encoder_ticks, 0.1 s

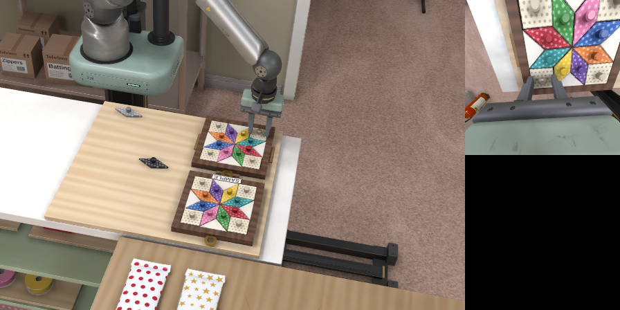R joints -55 43 13 86 -11 52 72, 302 529 49, 0 0 -100, 0 -100 0, 36. Torso joints 523. Camera 1719 621 1265, -73 -8 -68, -17 98 7
1421,2539,2194,3029,1919,2637,2864,36,523

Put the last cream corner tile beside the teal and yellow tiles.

1422,2525,2196,3026,1922,2653,2861,36,523
